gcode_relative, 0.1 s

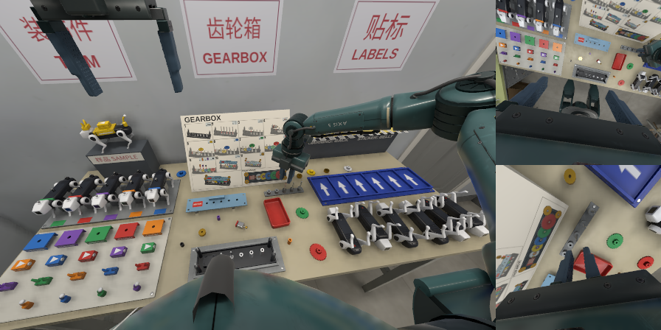R 507 -208 99, -1 -1 -100, -70 -71 1, 20. L 399 119 463, 0 0 -100, 0 -100 0, 110. Base. Head -8 42. Camera 112 -12 538, 74 -10 -67, -14 -99 0

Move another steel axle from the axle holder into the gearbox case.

T1 G91 G1 X2.3 Y-3.2 Z-2.6 A0.0 B-0.1 C-0.2 S19.7
